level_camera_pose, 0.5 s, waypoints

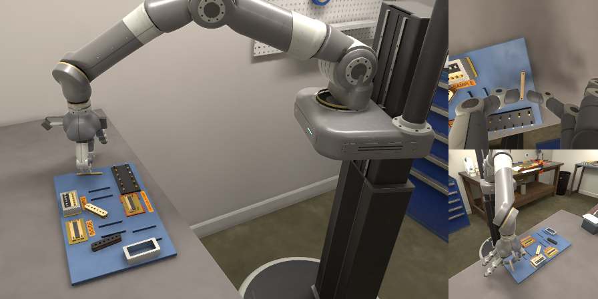R -364 644 983, 0 100 0, -14 0 99, 11, tips 0 -18 158, 30 123 158, 0 16 160, -30 124 157. Base. Camera 1566, 2 51 86, 100 -4 0
R409661496500600500486500599011t500500500i500500500m500500500r500500500 B500500500

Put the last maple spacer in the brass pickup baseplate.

R409667496500600500486500599011i500502498
